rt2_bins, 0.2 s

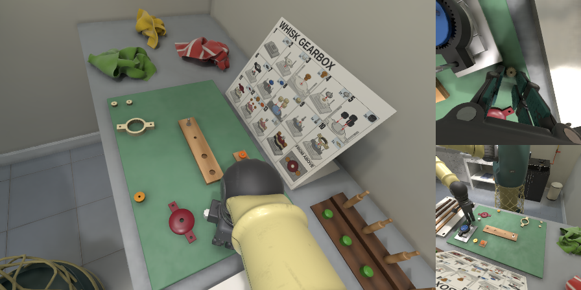R 651 -325 855, 0 0 -100, -85 -52 -1, 26. Base. Camera 498 -362 1361, 49 35 -80, 70 -71 12

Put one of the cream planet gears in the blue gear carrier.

0 128 128 128 128 128 128 211 128 128 128
